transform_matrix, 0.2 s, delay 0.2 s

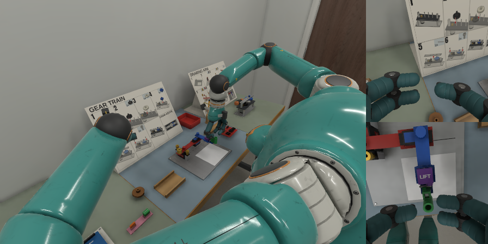R 378 -120 119, 0 0 -100, -4 -100 0, 23, tips 0 -21 129, 12 19 130, -12 20 131. L 518 260 231, 70 -29 -65, -39 -92 0, 17, tips 0 18 129, 12 -17 131, -12 -16 130. Base. Camera 35 473 589, 57 -64 -51, -75 -66 -2
right matrix: 0.999 -0.045 0.002 0.378 -0.045 -0.999 -0.001 -0.120 0.002 0.000 -1.000 0.119; gripper: 0.023; thumb: 0.000 -0.021 0.129; index: 0.012 0.019 0.130; middle: -0.012 0.020 0.131
left matrix: 0.600 -0.386 0.701 0.518 -0.250 -0.922 -0.295 0.260 0.760 0.002 -0.650 0.231; gripper: 0.017; thumb: 0.000 0.018 0.129; index: 0.012 -0.017 0.131; middle: -0.012 -0.016 0.130
base: 0.000 0.000 0.000

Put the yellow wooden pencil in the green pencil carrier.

right matrix: 0.999 -0.045 0.002 0.379 -0.045 -0.999 0.000 -0.120 0.002 0.000 -1.000 0.119; gripper: 0.104; thumb: 0.000 -0.068 0.147; index: 0.012 0.065 0.148; middle: -0.012 0.065 0.148
left thumb: 0.000 0.017 0.129
